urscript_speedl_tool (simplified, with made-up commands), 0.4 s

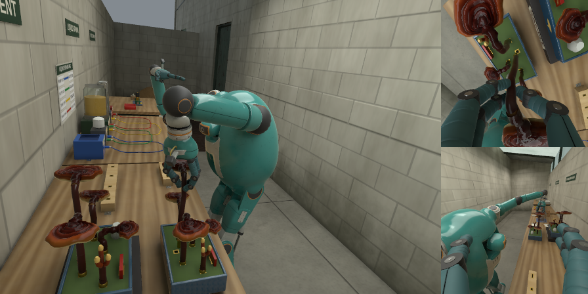R -258 127 1474, 54 7 -84, -84 -2 -55, 126, tips 0 -75 146, 12 74 147, -12 74 147. L -72 334 663, 7 98 19, -97 2 23, 3, tips 0 9 145, 12 -13 146, -12 -8 147. Base. Camera 616, 3 31 95, 100 -10 0

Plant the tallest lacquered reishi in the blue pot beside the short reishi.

right: speedl(in_tool([0.000, 0.000, 0.000, 0.00, 0.00, 0.00]), a=5)
right: rq_move(0)
right: set_thumb([0.000, 0.000, 0.000])
right: set_index([0.000, 0.000, 0.000])
right: set_middle([0.000, 0.000, 0.000])
left: speedl(in_tool([0.020, 0.003, -0.001, -0.02, -0.06, -0.03]), a=5)
left: rq_move(255)
left: set_thumb([0.000, 0.000, 0.000])
left: set_index([0.000, 0.000, 0.000])
left: set_middle([0.000, 0.000, 0.000])
set_base([0.000, 0.000, 0.000])
